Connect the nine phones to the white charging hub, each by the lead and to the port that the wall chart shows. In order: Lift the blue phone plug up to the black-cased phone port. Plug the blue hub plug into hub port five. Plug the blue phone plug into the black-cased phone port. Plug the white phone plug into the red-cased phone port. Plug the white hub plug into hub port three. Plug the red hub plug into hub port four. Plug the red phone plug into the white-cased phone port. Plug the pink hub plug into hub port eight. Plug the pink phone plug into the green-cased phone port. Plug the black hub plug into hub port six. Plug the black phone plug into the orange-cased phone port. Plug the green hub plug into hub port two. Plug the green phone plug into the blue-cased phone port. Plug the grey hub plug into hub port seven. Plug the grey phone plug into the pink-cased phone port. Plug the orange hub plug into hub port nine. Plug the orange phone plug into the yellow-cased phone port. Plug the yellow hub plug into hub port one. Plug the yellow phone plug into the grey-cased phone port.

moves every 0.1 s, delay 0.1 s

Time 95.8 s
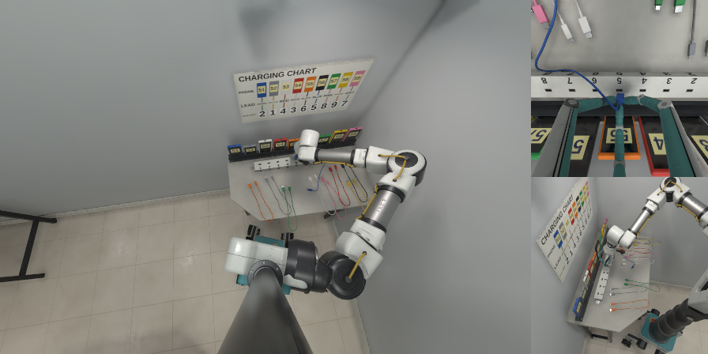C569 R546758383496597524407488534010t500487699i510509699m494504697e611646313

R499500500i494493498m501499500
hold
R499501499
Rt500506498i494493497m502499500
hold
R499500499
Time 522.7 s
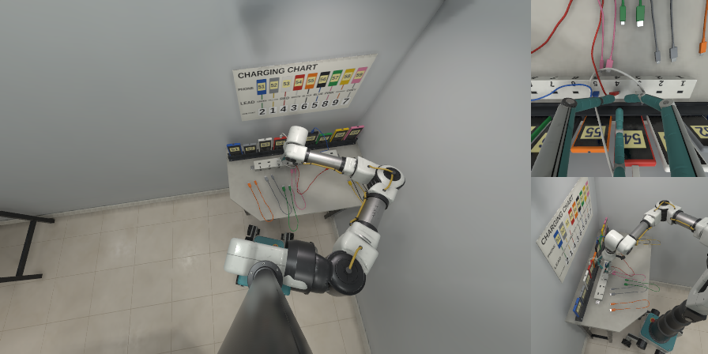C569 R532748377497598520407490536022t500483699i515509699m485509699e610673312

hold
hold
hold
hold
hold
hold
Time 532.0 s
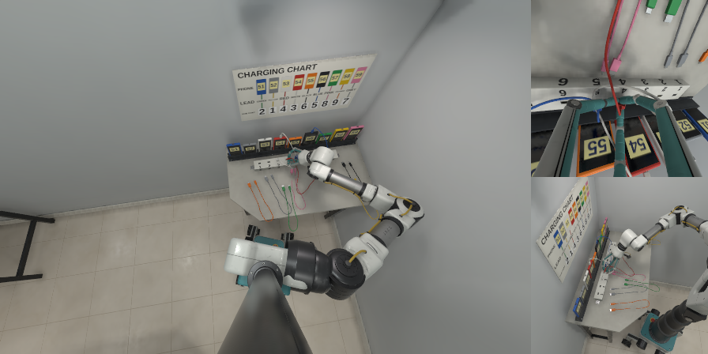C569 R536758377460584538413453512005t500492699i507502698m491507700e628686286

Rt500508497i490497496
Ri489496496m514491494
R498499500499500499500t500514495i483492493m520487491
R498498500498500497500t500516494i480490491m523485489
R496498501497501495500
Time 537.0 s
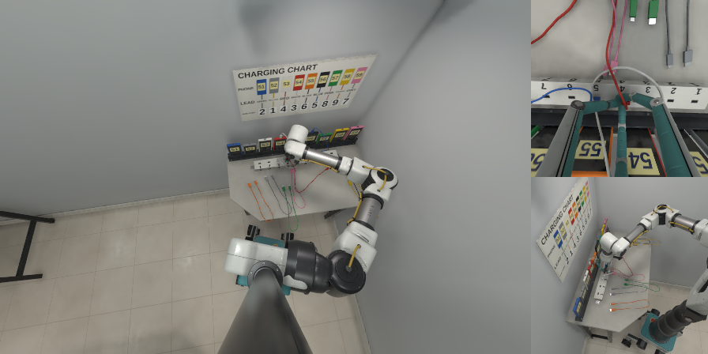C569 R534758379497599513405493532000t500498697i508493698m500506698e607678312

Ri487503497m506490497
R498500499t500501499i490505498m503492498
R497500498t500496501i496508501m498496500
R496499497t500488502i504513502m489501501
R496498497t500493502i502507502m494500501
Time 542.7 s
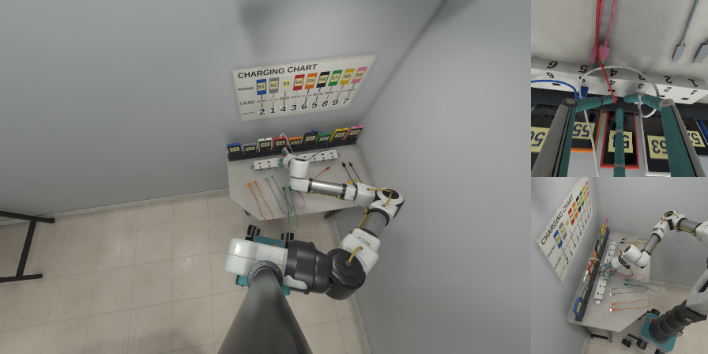C569 R528757380486580558404474514017t500486699i513507699m487508699e618691296

Rt500501500i501500500m499500500
Rt500504498i495497498m505497498
Rt500501500i499499500m501499500
Rt500502500i499499500m501499500
Rt500505499i495497499m505497499
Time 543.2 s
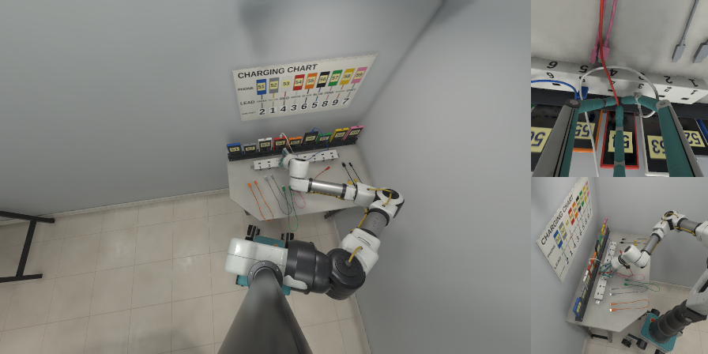C569 R528757380486580558404474514007t500490698i509505698m491505698e618691296

Rt500500501i500500501m500500501
Rt500501500i498499500m502499500
Rt500497501i502502501m499501501
hold
hold
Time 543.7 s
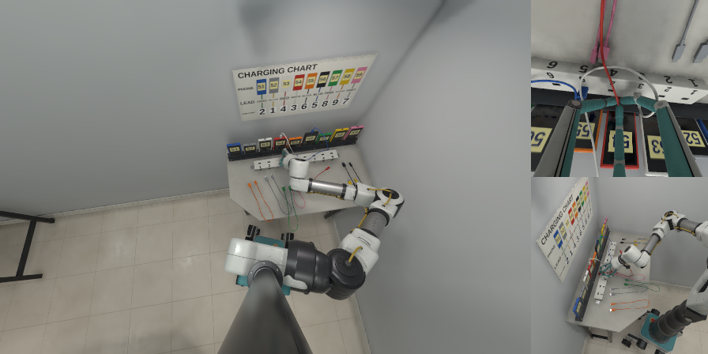C569 R528757380486580558404474514005t500491699i507504699m492505699e618691296

hold
hold
Rt500506500i497498500m504498500
hold
Rt500506500i497498500m504497500
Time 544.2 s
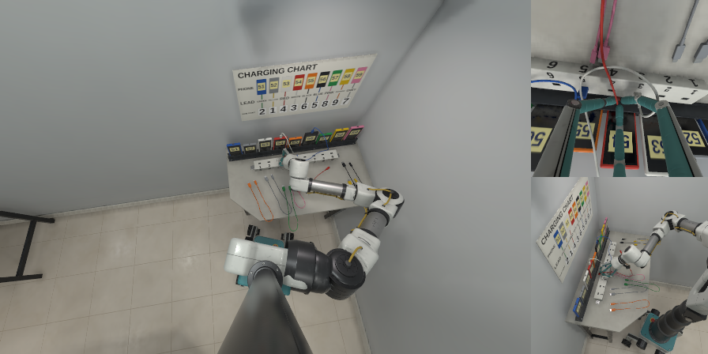C569 R528757380486580558404474514006t500491700i508505699m492505699e618691296

Rt500507499i497498500m505496499
Rt500507499i496498500
Rt500508499i496497500m506495499
Rt500503499i495496500
Rt500503498i494496499m502497498
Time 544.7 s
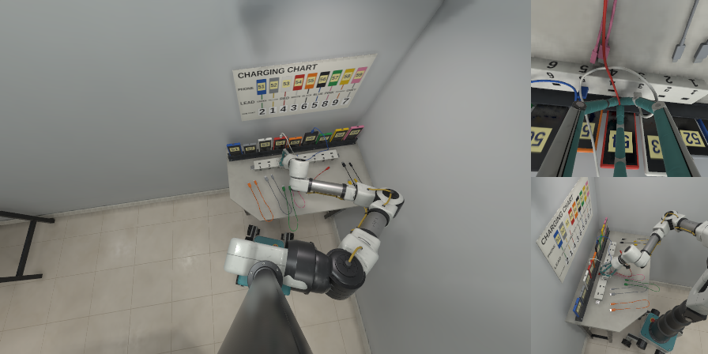C569 R528757380486580558404474514000t500495701i505504700m494506701e618691296

Rt500509497i495496497m507494497
Rt500515495i489493494m513492494
Rt500518493i484490491m518488491
Rt500518493i483488491m519486491
Rt500518493
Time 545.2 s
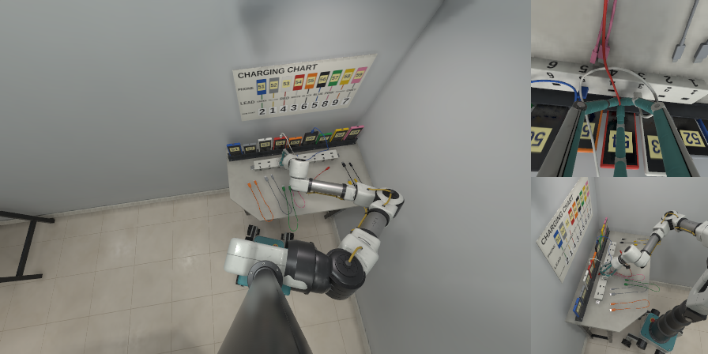C569 R528757380486580558404474514000t500496701i504504700m495506700e618691296

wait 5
R499496500
R499493500
R498489501
R498486501e502490504
R498484501
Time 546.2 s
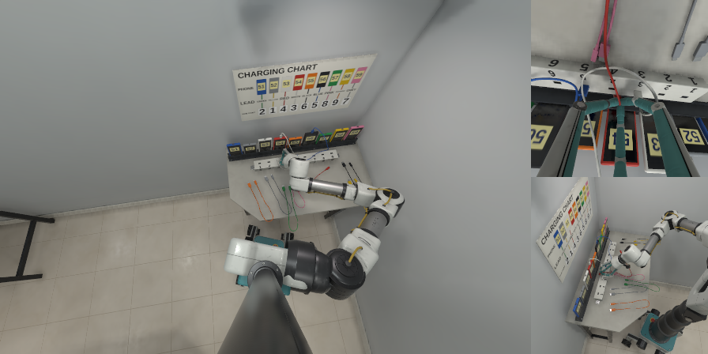C569 R528755380486580558404474514000t500496701i503504700m495505700e618691297

R499484500
R499483499
R499481499
R499482499
R499485499
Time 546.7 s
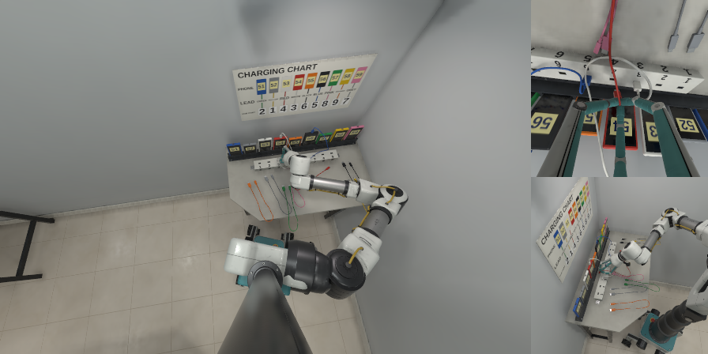C569 R528748380486580558405474514000t500496701i503504700m495505700e619686299

R499490499
hold
hold
hold
hold
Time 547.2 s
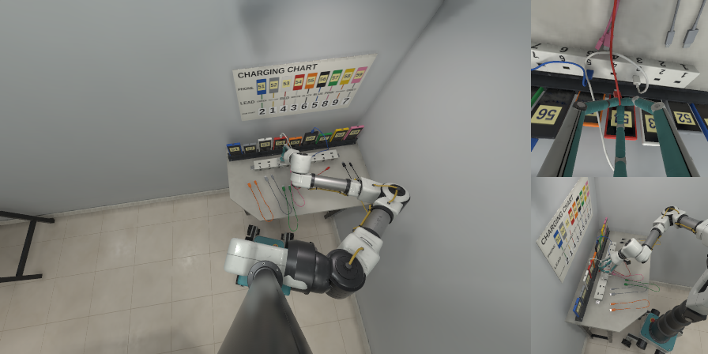C569 R528745380486580558404474514000t500496701i503504700m495505700e619685299

R499499499498501500500
R501500498497501500500
R503500498494502501500
R504500497492503502500
R505500497490504502500
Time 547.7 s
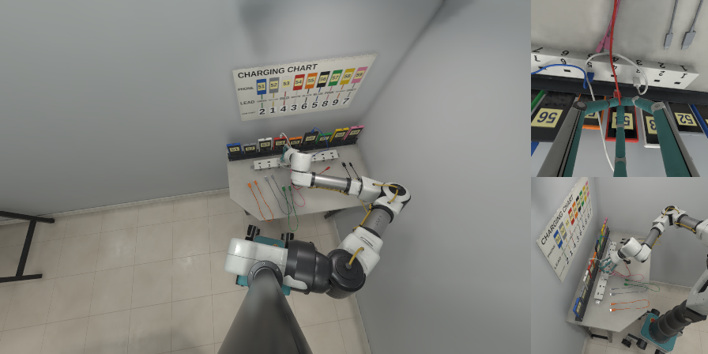C569 R529745380487583555405474516000t500496701i503504700m495505700e619684299

R505500496489505502500
R506501497488505502500
R506501497489504502500
R504500497491503501500
R502499497494502500500
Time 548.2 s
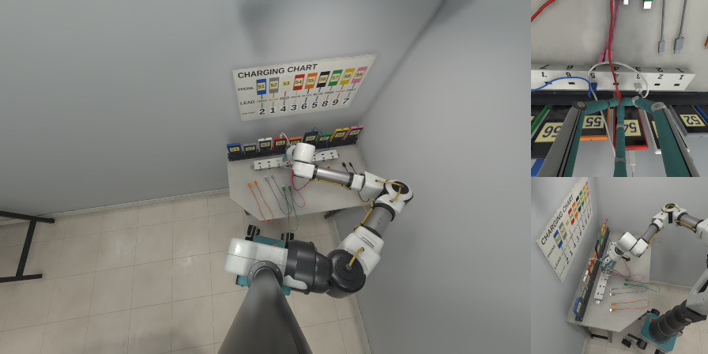C569 R531746378487590541407474527000t500496701i503504700m495505700e619680301

R500499498
R499499499498501500500
R499499499
hold
hold
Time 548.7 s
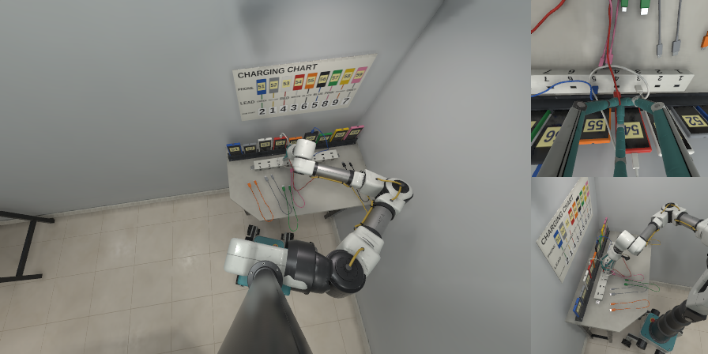C569 R532746377487592538408475530000t500496701i503504700m495505700e619679302

R500500498500500501500
R501501498500500502500
R502503497500500503500
R502503496500500504500
R502503496500500504500
R501502497500500504500
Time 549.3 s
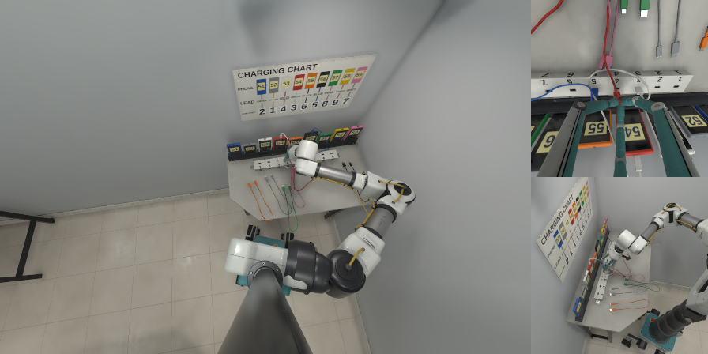C569 R533748376484591537409472530000t500496701i503504700m495505700e620680300

R500501498
hold
hold
hold
R499500500499498500500
R499500501499496500500
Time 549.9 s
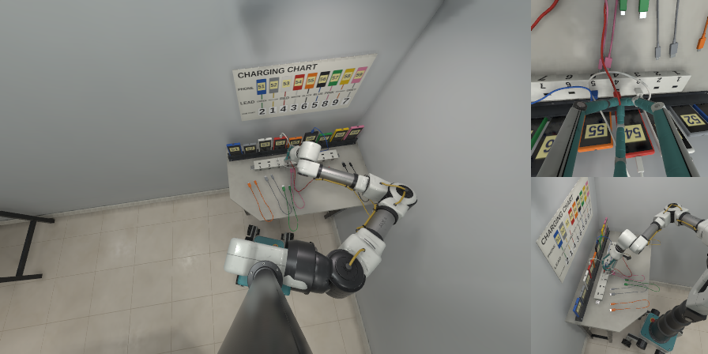C569 R533748376481591537410469530000t500496701i503504700m495505700e622681297

R499501502499494500500
R499501502499493499500e501491502
R499501502498492499500
R499501503498492499500
R499502502498493500500
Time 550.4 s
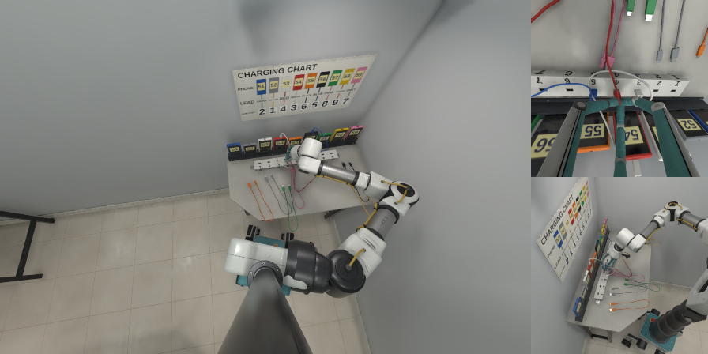C569 R533749377478592533407470521000t500496701i503504700m495505700e622678299

R499502502499495500500
R500501501499497500500
hold
hold
hold
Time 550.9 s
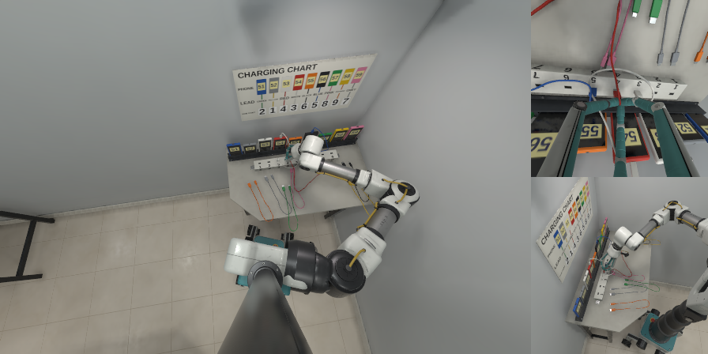C569 R533750377476592530406470516000t500496701i503504700m495506700e622677299

R499502499t500519492i481487490m521485490
Rt500520491i480486489m522485489
Rt500514494i485489492m516488492
Rt500503497i496495497m505494497
Rt500496499i504500499m498498499
Rt500495499i505500499m497499499
Rt500496500i504501500m497499500
Rt500497500
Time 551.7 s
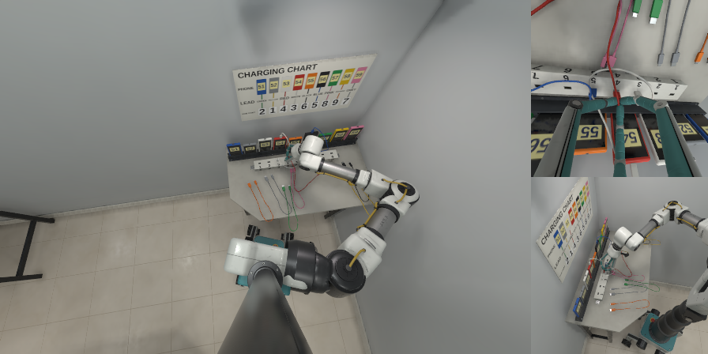C569 R533750377476592530406470516004t500492699i507504699m493505699e622677299

R498499500499501498500i500500501
R497498501497502497500t500501500
R496498503496504495500t500504499i496498498m505498498
R496499504495505494500t500501500i499500500m501500500
R496499503494506494500i501501500
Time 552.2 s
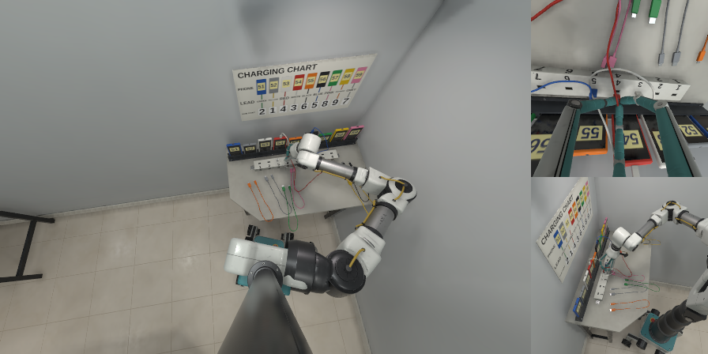C569 R532751378480594528405474520003t500492699i506503699m493504699e620677301

R496498503494506494500
R496498503494506494500
R496499503494505493500m500501500
R497501502494505493500
R497502502495505494500
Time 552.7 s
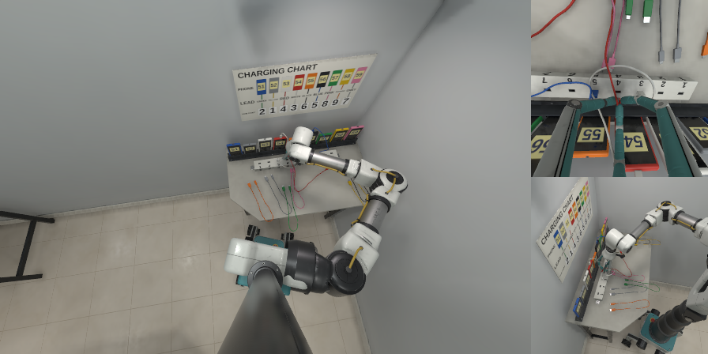C569 R532751379491598520406485530006t500491699i508505699m492505700e613675309

R498503501496505496500
R499502501497504497500m500499500
R499501500
hold
hold
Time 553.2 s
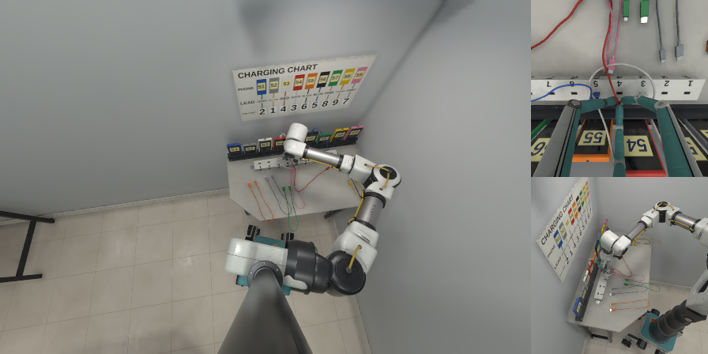C569 R533752379497599515407492536006t500491699i508505699m492505700e608674313

Rm501500500
hold
hold
Rt500502500i498499500m503498500
Rt500505500i496498500m505497500
hold
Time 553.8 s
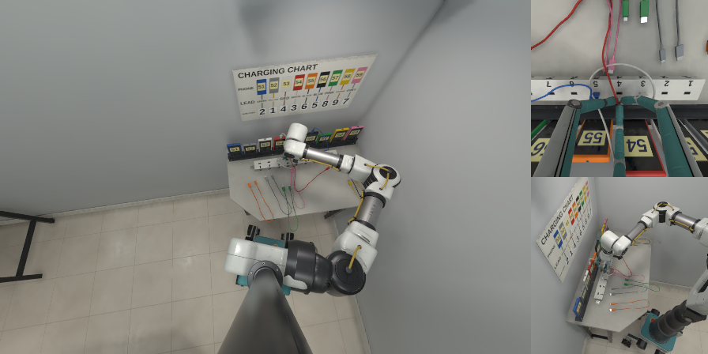C569 R532752379498599515407492536005t500491700i508504699m492505700e607674313

Rt500506500i496498500m506496499
Rt500507499i496497500m507495499
Rt500508499i495497500
Ri494496499m504497498
Rt500508497i494496497m509494496
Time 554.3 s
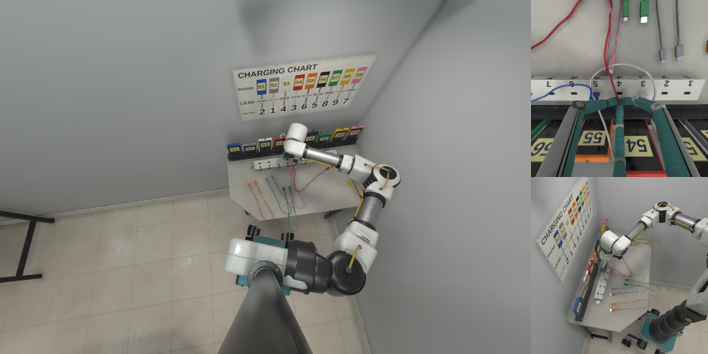C569 R532752379497599515407492536000t500494701i505503701m494505702e607674313

Rt500513495i488492494m516489493
Rt500517493i482488491m521486490
Rt500518493i482488491m522486490
hold
Rt500517493
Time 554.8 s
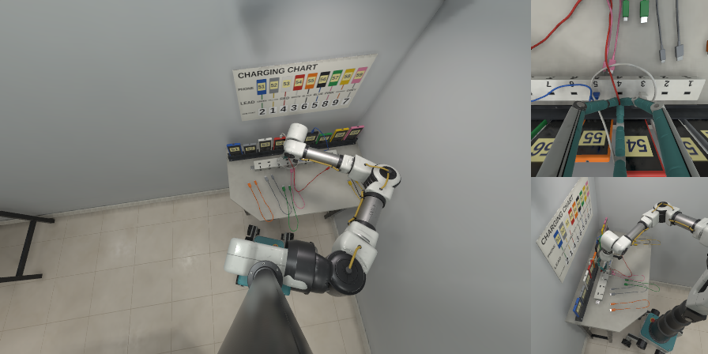C569 R532752379497599515407492536000t500496701i503503700m496504701e607674313

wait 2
R499496499
R499493500
R499489501
R498486501501500500500
R498485500504500500500
R497485498508500501500
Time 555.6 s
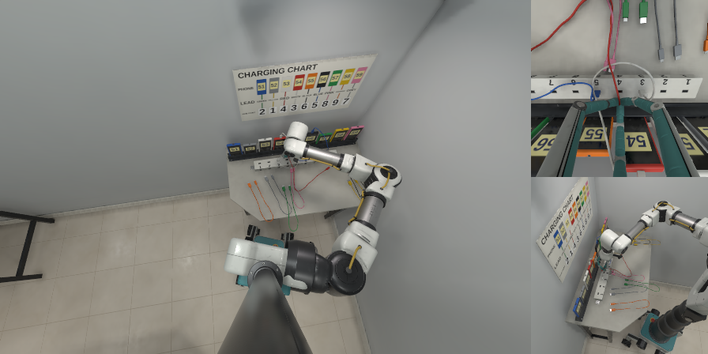C569 R532750379497599516407492536000t500496701i503503700m496504701e608673313

R498487497513500502500
R497489495516500502500
R497490495518500502500
R496490494518500502500
R496491495516500503500
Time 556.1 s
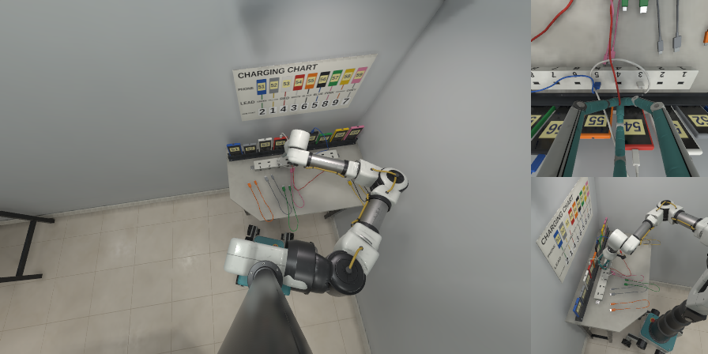C569 R532744380495594533407484534000t500496701i503503700m496504701e613674309

R496492496513500502500
R497495497509500502500
hold
hold
hold
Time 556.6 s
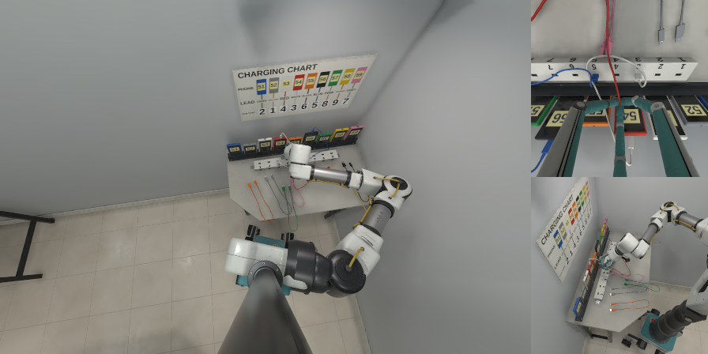C569 R530741380492587550408475530000t500496701i503503700m496504701e617678304

R499495498
R498491495
R497483492
R496479488
R495477484e505486499
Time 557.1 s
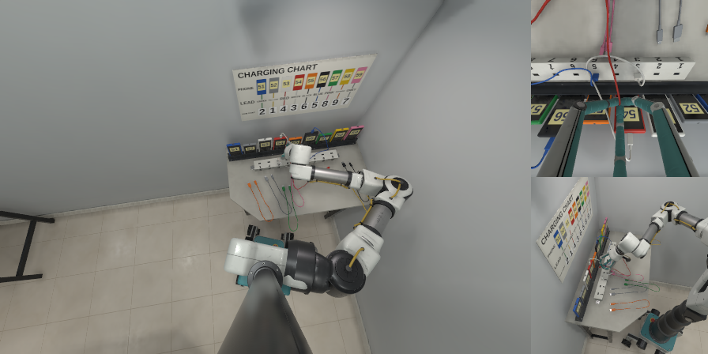C569 R530739378492586550408475530000t500496701i503503700m496504701e618677303

R495480478
R494487471
R493495464
R492500460
R492502460
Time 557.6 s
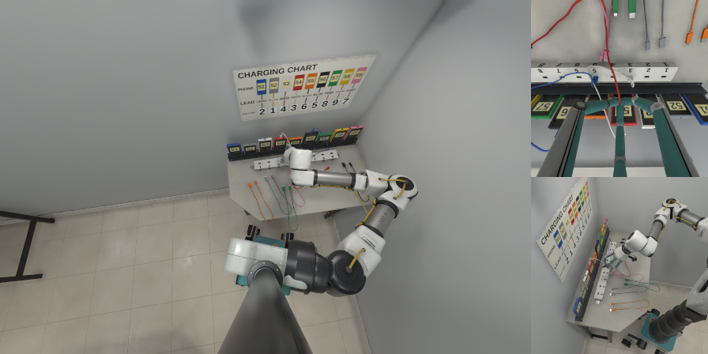C569 R528732369492586550408474530000t500496701i503503700m496504701e620674303

R494503467
R495503476
R493502483500499499500e499522494
R491501486501498500500e489554486
R494503486501499500500e480585474
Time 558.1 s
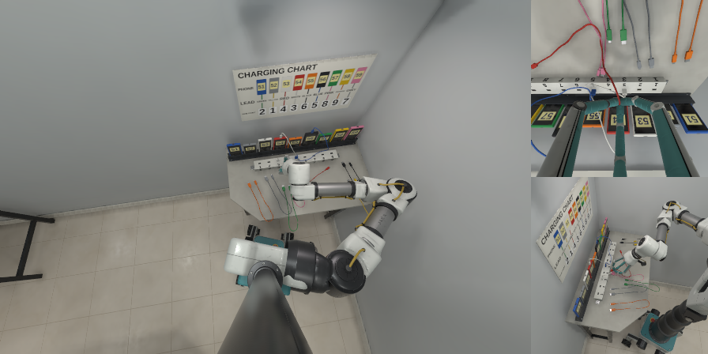C569 R526733356492586550408475530000t500496701i503503700m496504701e620678301

R497506488502500500500e469602461
R501511489503502500500e461601451
R502515490504502500500e463584449
R502518490505502500500e473561450
R502526492508501500500e491539451
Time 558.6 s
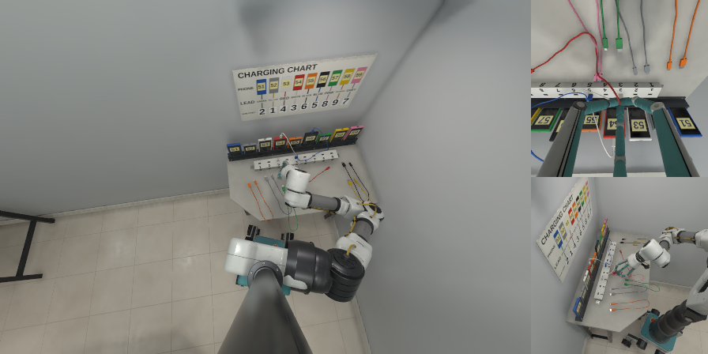C569 R525736351491585552408473528000t500496701i503503700m496504701e607716286

R500534493511501500500e503527446
R500540493513501500500e511519443
R500539493513500501500e514512446
R499537493511500501500e515506453
R500534494509500501500
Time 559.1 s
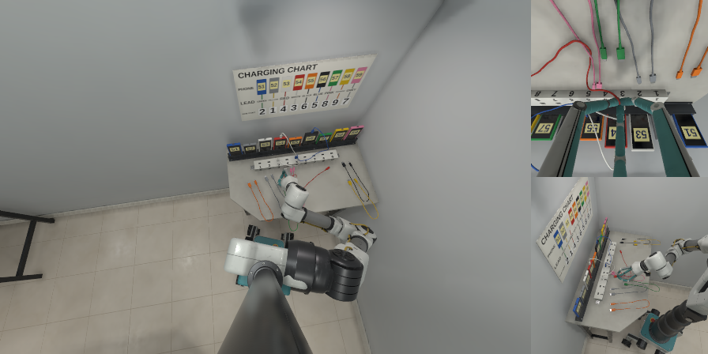C569 R526750349491577563409468525000t500496701i503503700m496504701e606729265

R499530495506500501500
R499525496
R499521496
R499517496501500500500
R499514496
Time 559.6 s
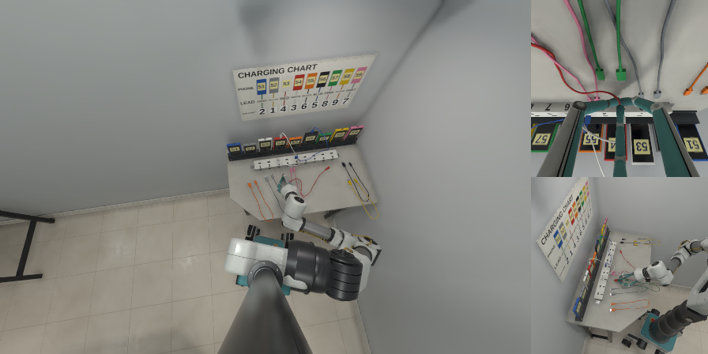C569 R526764348490571570409465522000t500496701i503503700m496504701e609731252

R499511496
R500509497
R500507497
hold
hold
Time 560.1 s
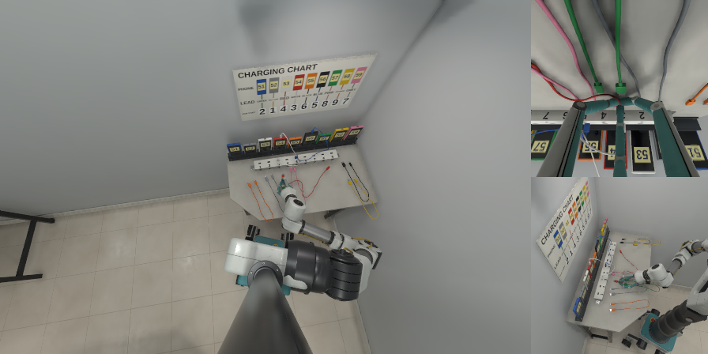C569 R526768347490571570409465522000t500496701i503503700m496504701e609731250

hold
Rt500516493m520487490
Rt500509495i489493494m512491493
Rt500495498i503501498m498499497
Rt500486499i512506499m489505498
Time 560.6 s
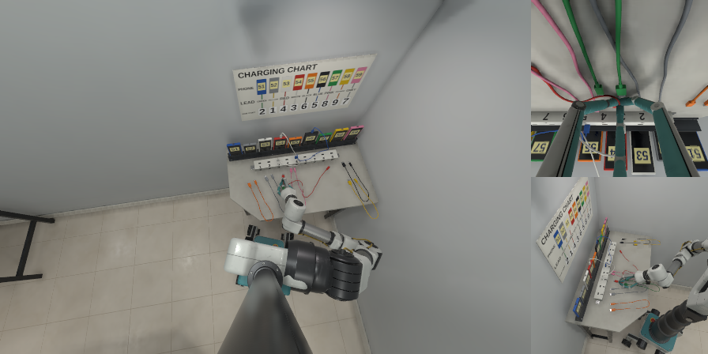C569 R526768347490571570409465522000t500495700i503503700m496504701e609731250

Rt500486500i514507500m487506499
Rt500487501i510505501m489506501
Rt500490501m496502500
Rt500491501i503501501
Rt500492502i503501501m501500500
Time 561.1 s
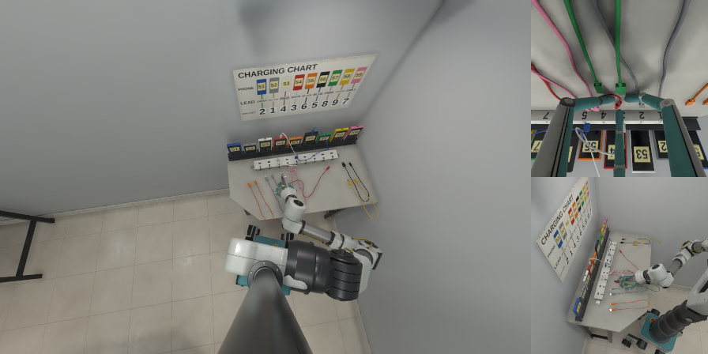C569 R526768347490570570409465522024t500482698i515509699m482510699e609731250

R499500499t500495501i500499500m502499499
R499498499t500504499i492495497m509495497
R499494499t500511497i483490494m516490494
R499489499t500515495i481489492m518490493
Rt500495502i510506503m491505503
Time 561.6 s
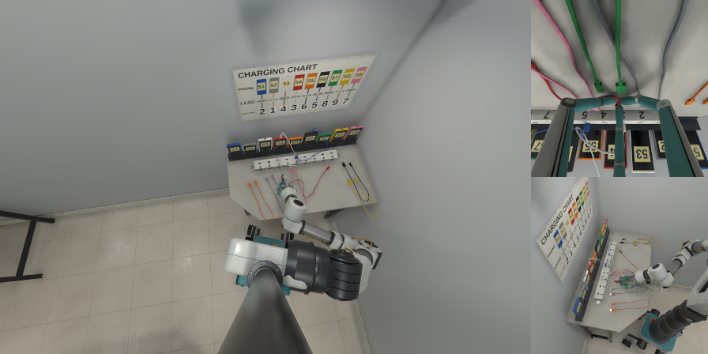C569 R526767347490571570409465522002t500489696i505502695m494503695e609731250

R499494499t500489504i515509505m488508505
Rt500488504i516509505
Rt500497501i504503501
Rt500501500i499499500
hold
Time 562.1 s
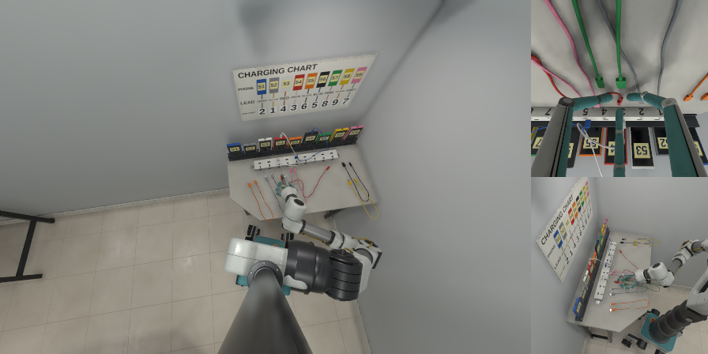C569 R526765347490571570409465522028t500479700i518511700m483509700e609731251

R499498501498500500500m502499500
R499495504494501500500t500506499i493496498m508496498
R499491509488503500500t500502500i498499500m501500500
R498488513482505499500
R497486515477506499500
